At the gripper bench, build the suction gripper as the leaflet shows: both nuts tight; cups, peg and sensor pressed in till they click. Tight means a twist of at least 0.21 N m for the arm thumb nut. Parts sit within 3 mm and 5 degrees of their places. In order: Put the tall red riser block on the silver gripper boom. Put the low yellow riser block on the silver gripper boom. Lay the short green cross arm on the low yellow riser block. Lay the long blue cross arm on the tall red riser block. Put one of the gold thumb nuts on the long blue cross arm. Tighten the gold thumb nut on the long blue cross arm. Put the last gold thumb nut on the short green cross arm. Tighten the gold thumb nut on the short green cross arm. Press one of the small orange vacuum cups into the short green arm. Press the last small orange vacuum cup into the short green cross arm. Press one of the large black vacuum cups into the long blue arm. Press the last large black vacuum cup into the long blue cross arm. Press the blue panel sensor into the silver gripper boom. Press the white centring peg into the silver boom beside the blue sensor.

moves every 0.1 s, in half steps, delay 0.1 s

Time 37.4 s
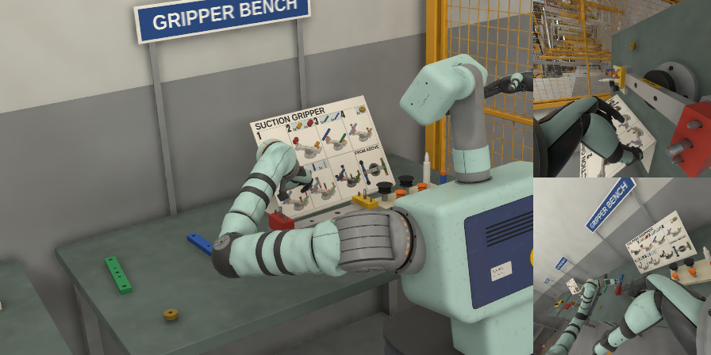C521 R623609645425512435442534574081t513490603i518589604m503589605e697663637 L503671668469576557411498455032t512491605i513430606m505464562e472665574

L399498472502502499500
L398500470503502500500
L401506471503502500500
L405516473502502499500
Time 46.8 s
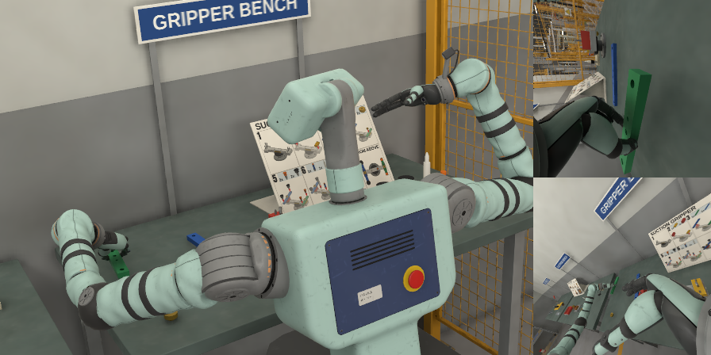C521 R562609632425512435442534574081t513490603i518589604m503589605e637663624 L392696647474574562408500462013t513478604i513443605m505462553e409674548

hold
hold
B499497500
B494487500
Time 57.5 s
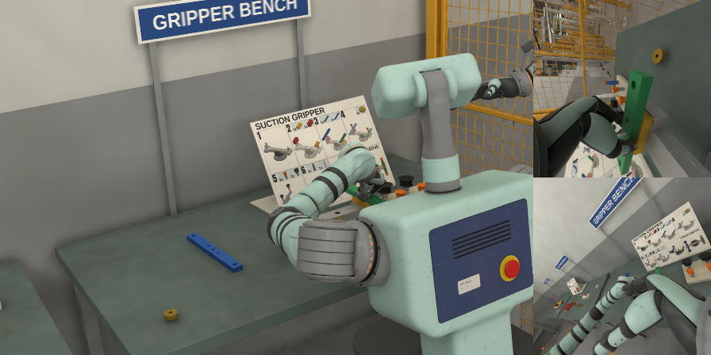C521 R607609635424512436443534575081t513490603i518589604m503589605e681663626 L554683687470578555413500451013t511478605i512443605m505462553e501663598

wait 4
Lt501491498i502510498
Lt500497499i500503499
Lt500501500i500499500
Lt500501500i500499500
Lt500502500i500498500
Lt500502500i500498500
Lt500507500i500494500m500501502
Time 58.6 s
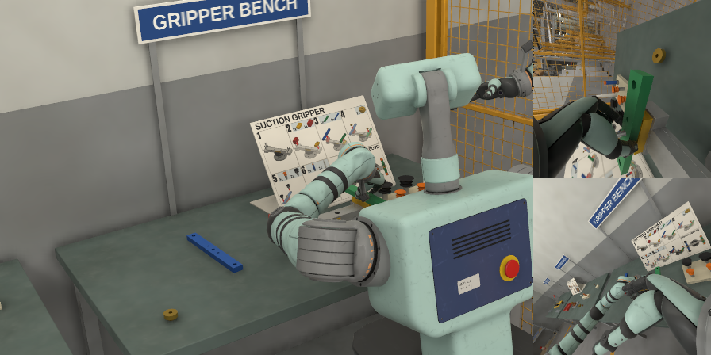C521 R607609635424512436443534575081t513490603i518589604m503589605e681663627 L554683687470578554413500451017t511481605i512440605m505462553e501663598

Lt501509500i500492500m500500505
Lt501507500m500500505
Lm500500505
Lt501501500m500500504
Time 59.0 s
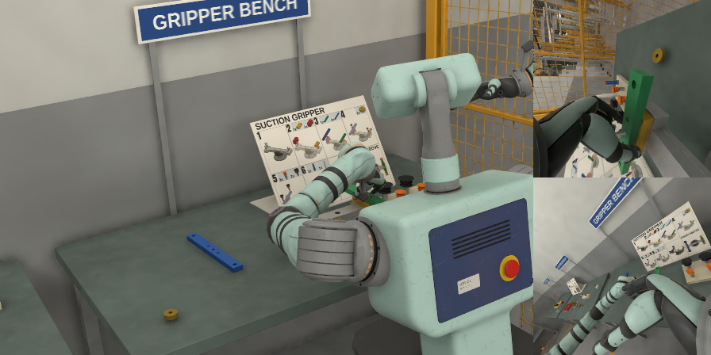C521 R607609635424512436443534575081t513490603i518589604m503589605e681663627 L554683687470578554413500451028t512489605i512433605m505463558e501663598

Lm500501504
hold
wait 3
L501492494
L506474485
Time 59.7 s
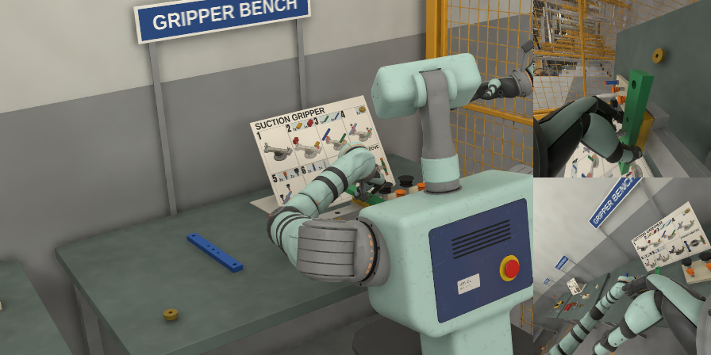C521 R607609635424512436443534575081t513490603i518589604m503589605e681663626 L554683687470578554413500451029t513489605i512432605m505464562e501663598

L501456476
L469458472500498500500
L435466472
L412482476500498500500
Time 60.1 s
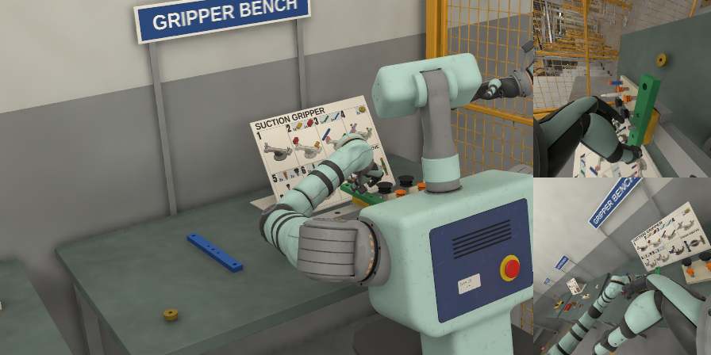C521 R607609635424512436443534575081t513490603i518589604m503589605e681663627 L550676682469578555413500450029t513489605i512432605m505464562e496661598

L404494481502498502500
L401498483
L401498483500498502500
L401498485
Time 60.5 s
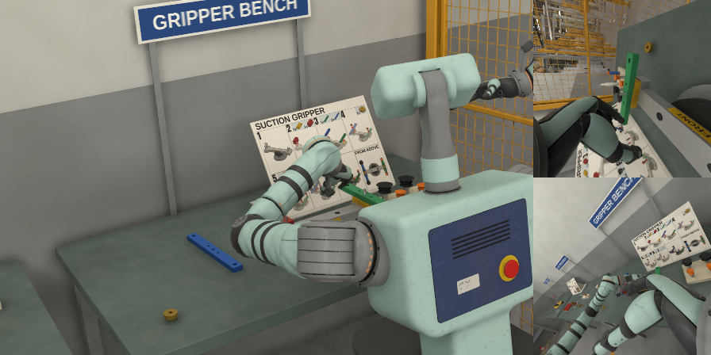C521 R606609635424512436443534575081t513490603i518589604m503589605e681663626 L529674678468577555414500450029t513489605i512432605m505464562e481663591

L401496485502498500500
L401496483502496500500
L401498483
L401498485500498502500
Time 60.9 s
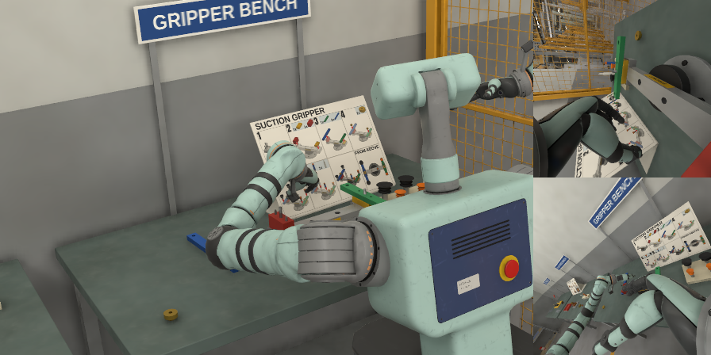C521 R607609635424512436443534575081t513490603i518589604m503589605e681663626 L507674675466576555415500448029t513489605i512432605m505464562e469664582

L403498485502498502500
L405502483
L405512483502498500500
L409528484
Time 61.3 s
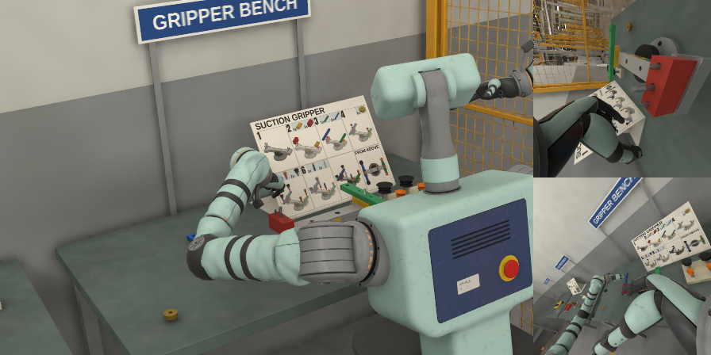C521 R607609635424512436443534575081t513490603i518589604m503589605e681663626 L485675671465575556415500447029t513489605i512432605m505464562e460664572

L417544484500498502500
L425558487500496502500
L429564488
L435562487502498500500
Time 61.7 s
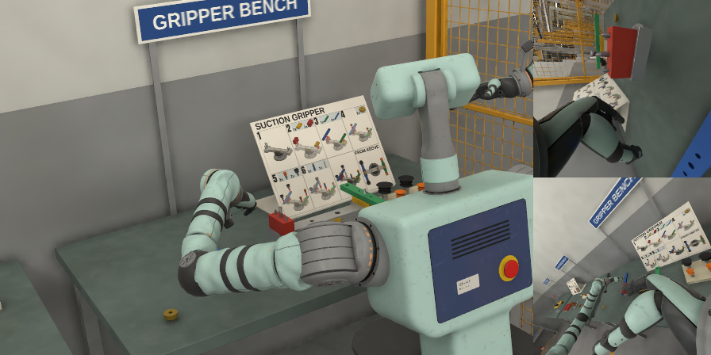C521 R606609635424512436443534575081t513490603i518589604m503589605e681663626 L467687668464575555416500446029t513489605i512432605m505464562e456669564

L441556487
L453544491
L467530492
L484512496
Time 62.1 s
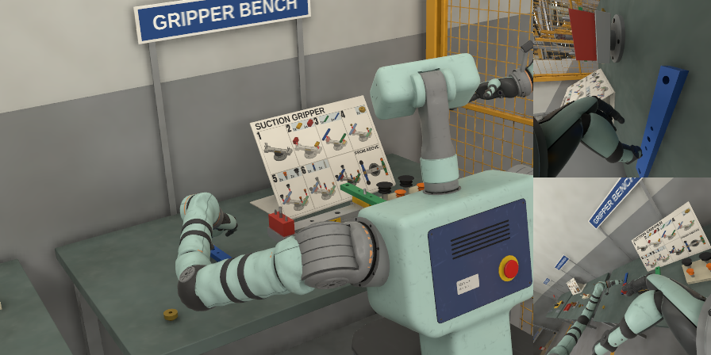C521 R606609635424512436443534575081t513490603i518589604m503589605e681663626 L455698666464575556416500445029t513489605i512432605m505464562e456674559

L496500498
hold
hold
L493518507502500502500
L488538517
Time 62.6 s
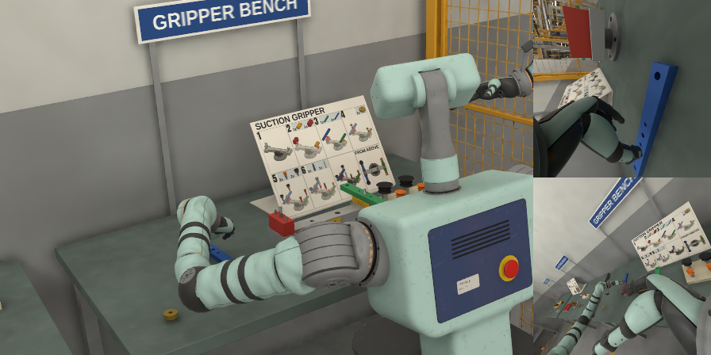C521 R606609635424512436443534575081t513490603i518589604m503589605e681663626 L454699666464575556416500445029t513489605i512432605m505464562e456675559

L488538517
L490528513
L495514506
L500502500
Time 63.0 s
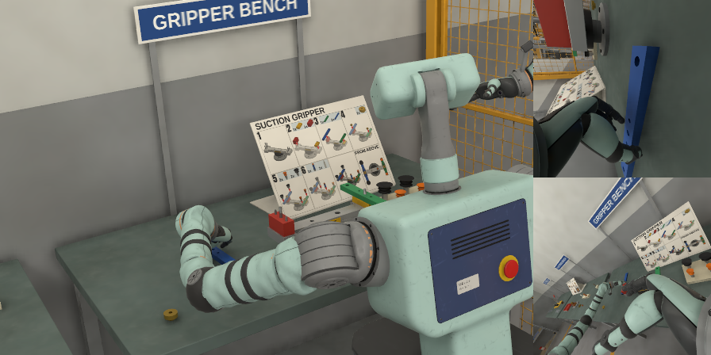C521 R606609635424512436443534575081t513490603i518589604m503589605e681663626 L452708670463574556416500445029t513489605i512432605m505464562e460677563

hold
hold
hold
hold
hold
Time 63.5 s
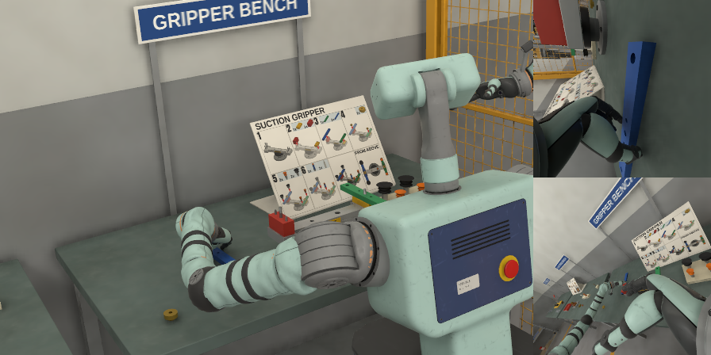C521 R606609635424512436443534575081t513490603i518589604m503589605e681663626 L452709671463574556416500445029t513489605i512432605m505464562e460678563

L498496498500502500500t500494500i501506500
L498494498500504500500t500489500i501511500
Lt500488500i500512500
Lt500489500i500512500
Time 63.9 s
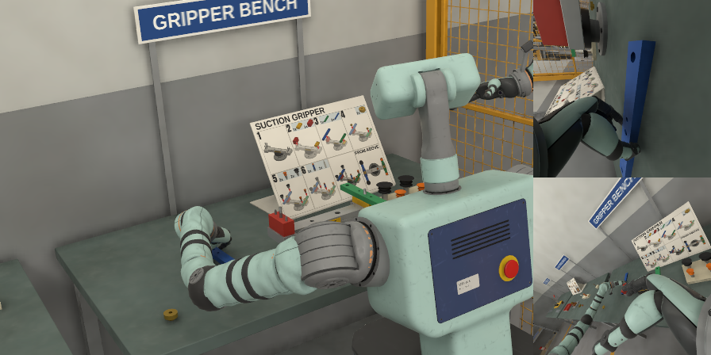C521 R606609635424512436443534575081t513490603i518589604m503589605e681663626 L451708671464574557415500447018t513482605i513440605m505464562e460677564

Lt500499500i500503500
Lt500496498i501505498m500500499
Lt501490496i502510496m500500497
Lt501488496i502512496
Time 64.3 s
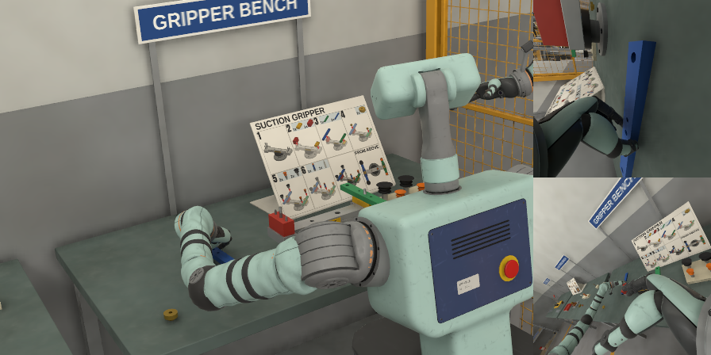C521 R607609635424512436443534575081t513490603i518589604m503589605e681663626 L451708671464574557415500447014t513479604i513443605m505464561e460677564

Lm500500497
Lt501487497i502513497m500500497
hold
Lm500500497
L500494498
L500478498
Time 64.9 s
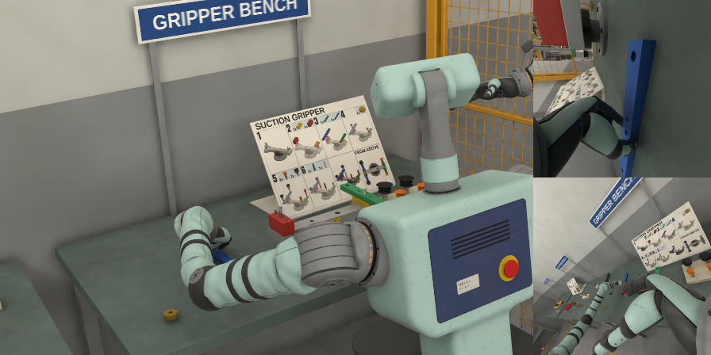C521 R606609635424512436443534575081t513490603i518589604m503589605e681663626 L451708671464574557415500447013t513479604i514443605m505464556e460677564

L500458496i501513496m500500498
L507436493
L519418490
L538416484500502498500m500499499
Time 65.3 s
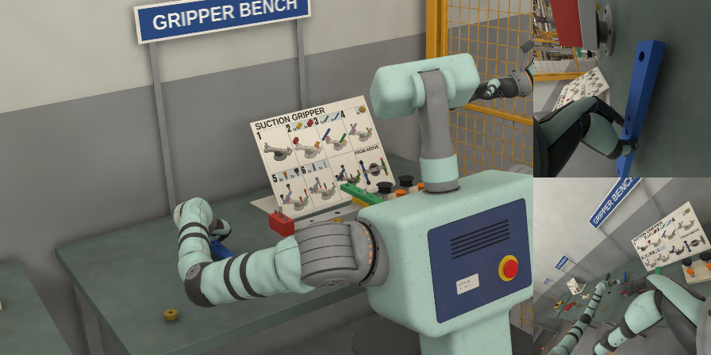C521 R606609635424512436443534575081t513490603i518589604m503589605e681663626 L452700671464574557415500447013t513479604i513444605m505464554e458674563

L551422480
L557422476500502500500
L561424475500504500500
L565428475
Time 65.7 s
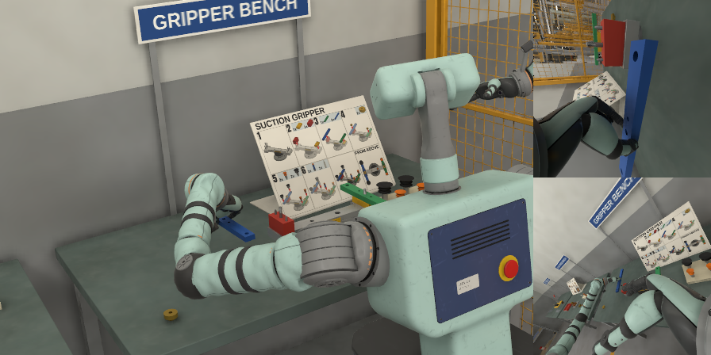C521 R606609635424512436443534575081t513490603i518589604m503589605e681663626 L462683667464574557415500447013t513479604i513444605m505463553e454668561

L567432475498504500500
L576452470
L584474467498504498500e505500507
L584488467e509508509
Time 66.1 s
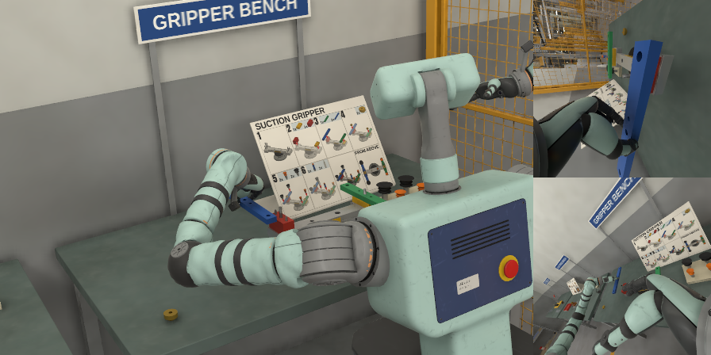C521 R606609635424512436443534575081t513490603i518589604m503589605e681663626 L478670662465574557414499449013t513479604i513444605m505463553e452662562

L576494468500504500500
L559496475
L542496483
L521496490
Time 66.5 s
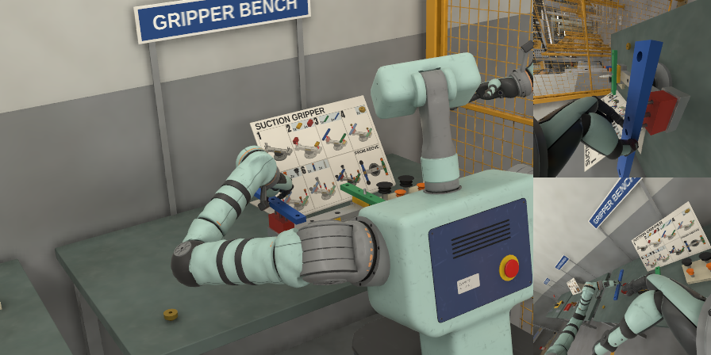C521 R607609635424512436443534575081t513490603i518589604m503589605e681663626 L496669656466574558413499451013t513479604i513444605m505463553e454663564

L507496495
L500496496498502498500
hold
L498496496500500500500
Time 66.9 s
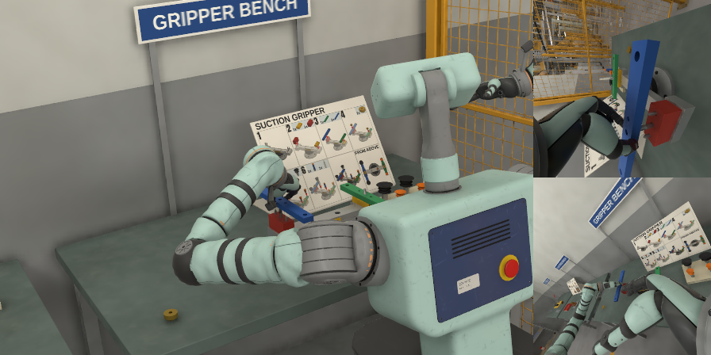C521 R606609635424512436443534575081t513490603i518589604m503589605e681663626 L498669655467575558412499452013t513479604i513444605m505463553e454662564

hold
hold
L500496498
hold
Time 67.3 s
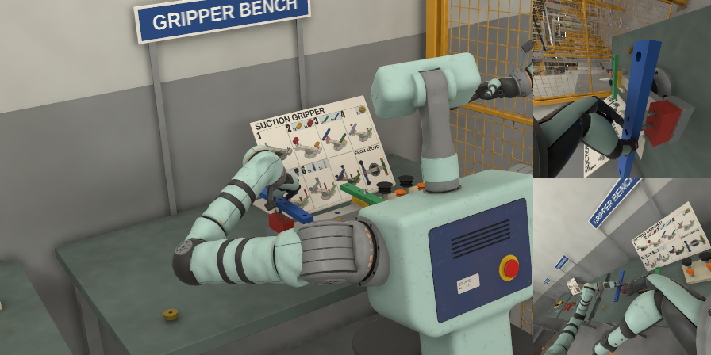C521 R607609635424512436443534575081t513490603i518589604m503589605e681663626 L497669655467575558412499452013t513479604i513444605m505463553e454662564

hold
hold
hold
L498498496498502498500
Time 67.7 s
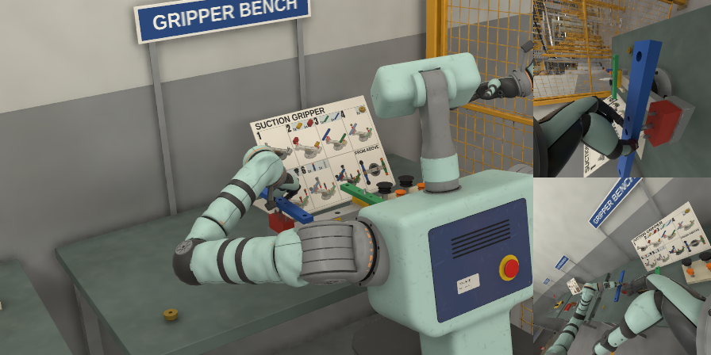C521 R606609635424512436443534575081t513490603i518589604m503589605e681663626 L498669655467575558412499452013t513479604i513444605m505463553e454662564

L498498496494502495500
L498500498
L498502498
L498504496
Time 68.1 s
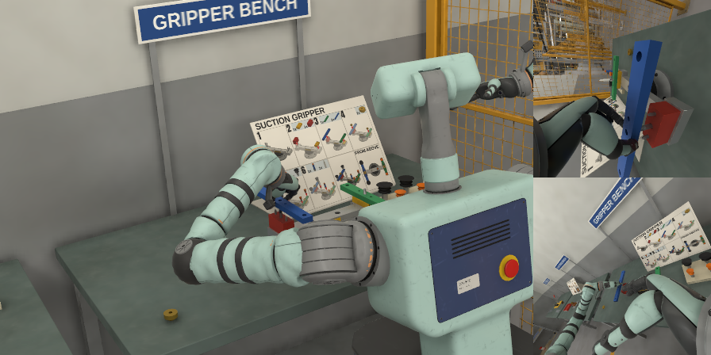C521 R606609635424512436443534575081t513490603i518589604m503589605e681663626 L497670655469577556412500453013t513479604i513444605m505463553e454662564

L500502496
L500502496
L498502496
L498504498
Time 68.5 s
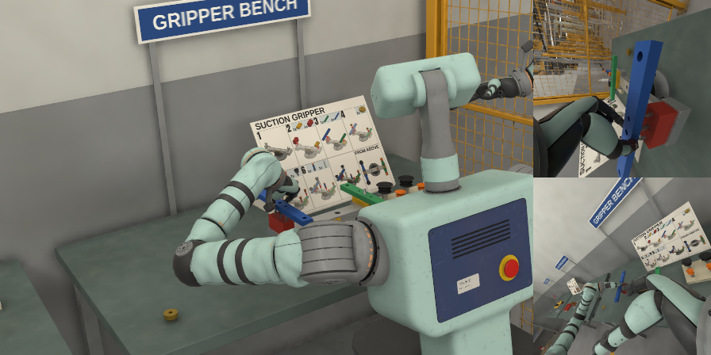C521 R607609635424512436443534575081t513490603i518589604m503589605e681663626 L497672655469577556412500453013t513479604i513444605m505463553e454663564

L500506498
L500506496
L500506496t499487497
L498506496
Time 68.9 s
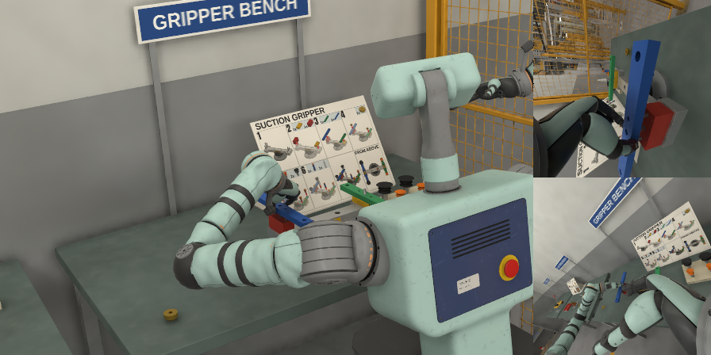C521 R606609635424512436443534575081t513490603i518589604m503589605e681663626 L497674655470577556412500453013t513479604i513444605m505463553e454664563

L498508496
L500508496
L500506496
L498506496
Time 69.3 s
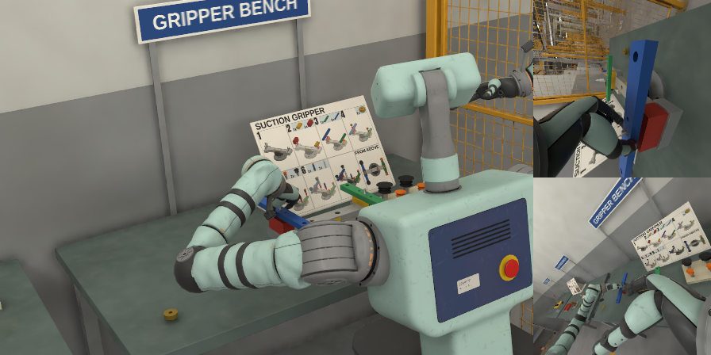C521 R607609635424512436443534575081t513490603i518589604m503589605e681663626 L497677655469577556412500453013t513479604i513444605m505463553e454666563

L498506496
L500504498
L500502498
hold
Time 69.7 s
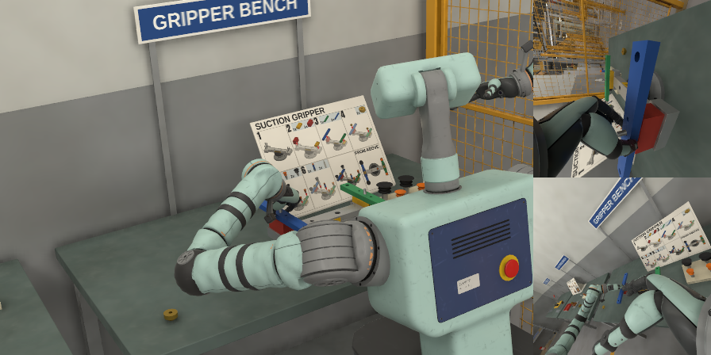C521 R607609635424512436443534575081t513490603i518589604m503589605e681663626 L497678655469577556412500453013t512479604i513444605m505463553e455667562

hold
Lt501493498i501507498
L498496496t500499500i500501500
L498496496502500500500t500501500i500499500
Lt500502500i500499500
Lt500502500i500498500
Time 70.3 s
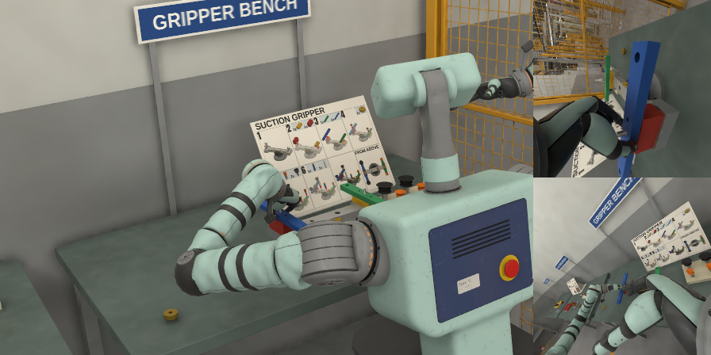C521 R607609635424512436443534575081t513490603i518589604m503589605e681663626 L497678655469577557412500452015t512480604i512442605m505463553e454667562

L501494494t500503500i500498500
L506474485t500507500i500492500m500501503
L507456475500498498500t501509500i501491500m500501506
L490464463499486494500m500501506
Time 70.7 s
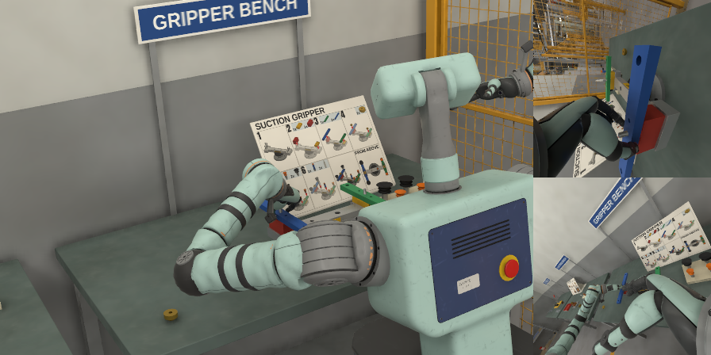C521 R606609635424512436443534575081t513490603i518589604m503589605e681663626 L498676654469576557412500453021t512484604i512438605m505463554e454666562

L473482455497474490500i500496500m500500505
L461500455496470485500m500499504
L454512461496468483500
L454516463496468485500e485514454
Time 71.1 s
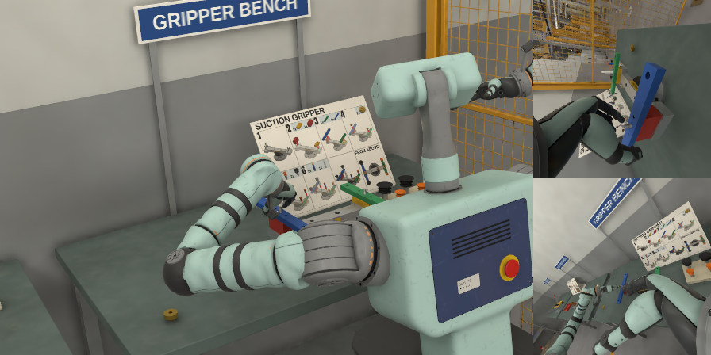C521 R607609635424512436443534575081t513490603i518589604m503589605e681663626 L493672645466580550421505439031t512491604i513431605m505464561e449663555

L454516463498468486500
L454518463498468486500
L456518463496468485500
L456516463496468485500
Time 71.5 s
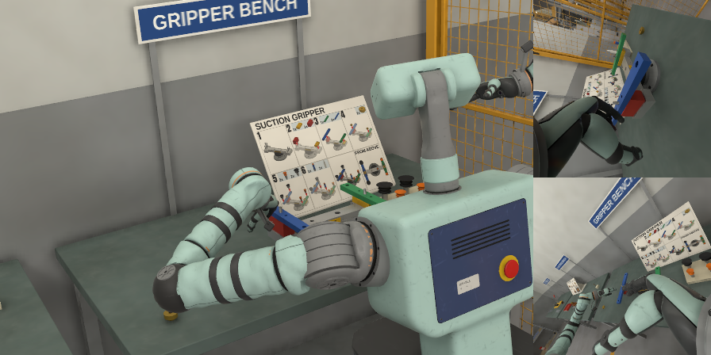C521 R606609635424512436443534575081t513490603i518589604m503589605e681663626 L483677637465585540440512421032t513491604i512431605m505463562e446666543

L454516463496468485500
L454516463496468485500
L454518463496466485500
L454518463497466488500
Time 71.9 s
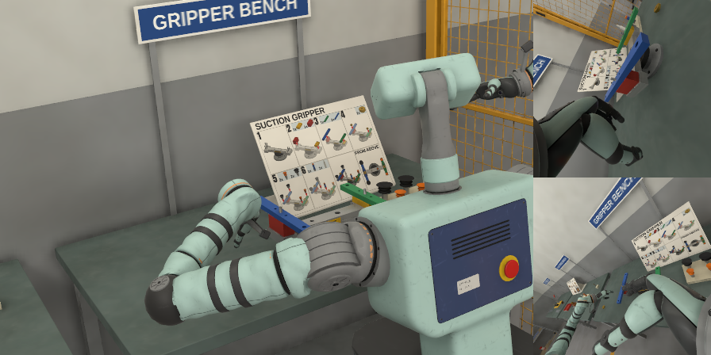C521 R606609635424512436443534575081t513490603i518589604m503589605e681663626 L473681628467590529463516408032t513491604i512431605m505463562e444665533

L454516463497468488500
L454516463496468485500
L452516462496468485500e500498462
L452516462498468486500
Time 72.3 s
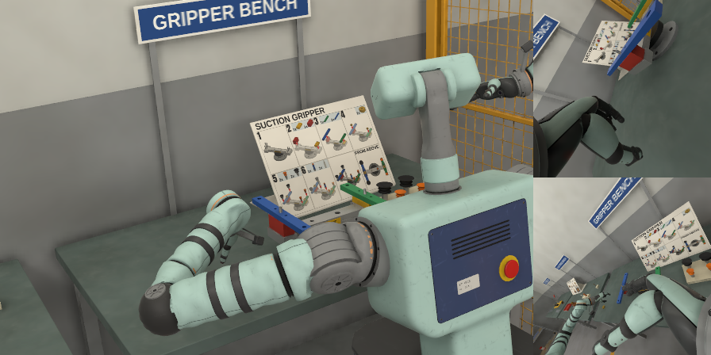C521 R606609635424512436443534575081t513490603i518589604m503589605e681663626 L463686620471594519489516402032t513491604i512431605m505463562e444663522

L454518463498468486500
L454518463496468485500
L454516463495466487500
L454516463495466487500
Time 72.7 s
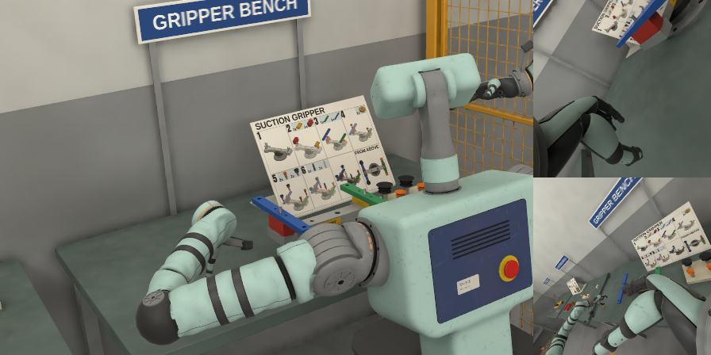C521 R606609635424512436443534575081t513490603i518589604m503589605e681663626 L453690611479597510516514402032t513491604i512431605m505463562e444662513

L454516463498468486500
L454518463498468486500
L454518461496468485500
L454516463495470487500
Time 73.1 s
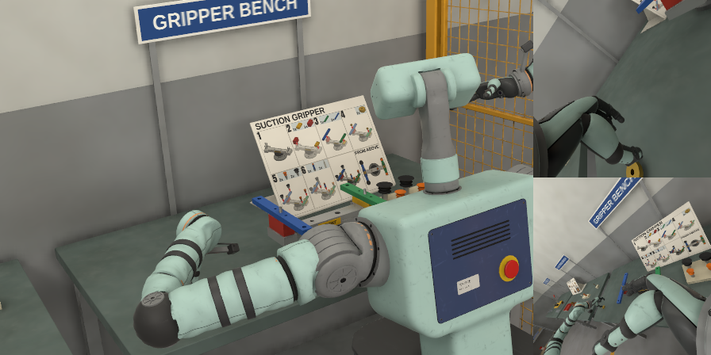C521 R606609635424512436443534575081t513490603i518589604m503589605e681663626 L442695603489599504541508409032t513491604i512431605m505463562e445658506

L457514467497472488500
L467510472497476490500e503500488
L476508479497482494500e503504494
L489504489
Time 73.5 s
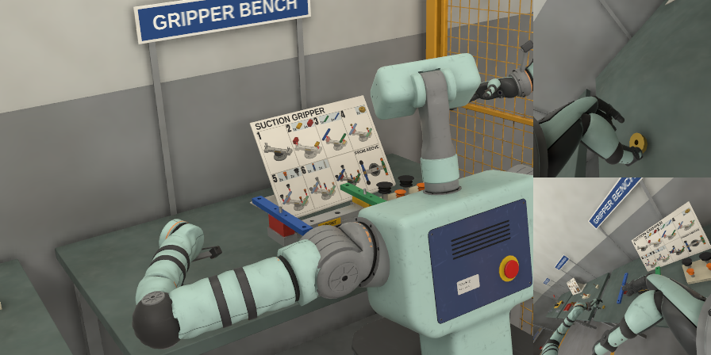C521 R606609635424512436443534575081t513490603i518589604m503589605e681663626 L433699595499600500561500421032t513491604i512431605m505463562e446656501

L496498496500498500500
L500496498
hold
hold
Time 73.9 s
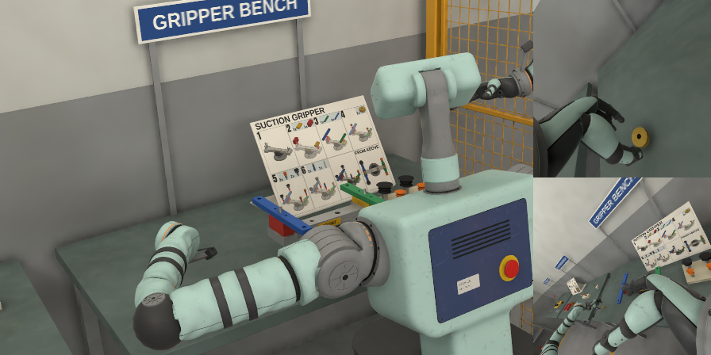C521 R606609635424512436443534575081t513490603i518589604m503589605e681663626 L432699594500600500563500422032t513491604i512431605m505463562e446656501

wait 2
L502498498
L502498500
hold
L502496498
hold
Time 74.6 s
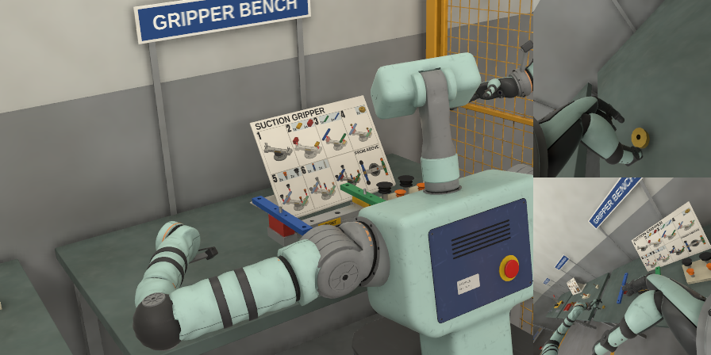C521 R606609635424512436443534575081t513490603i518589604m503589605e681663626 L432699594500600500563500422032t513491604i512431605m505463562e446656501

hold
L500498498 E507500
E529499
E562499
E595498
